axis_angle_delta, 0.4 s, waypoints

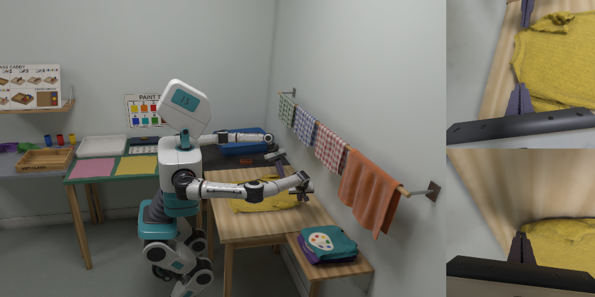R 690 -109 35, 28 48 -83, -95 26 -17, 2. L 678 125 36, 27 -49 -83, -96 -24 -17, 2. Base. Camera -12 -1416 1024, 17 88 -44, 98 -18 2

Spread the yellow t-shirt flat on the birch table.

right position: 0.4 0.0 0.1; gripper: 3.4
left position: 0.4 0.0 0.0; rotation: 0.15 0.05 0.99 0.2; gripper: 3.4
base: 0.0 0.0 0.0
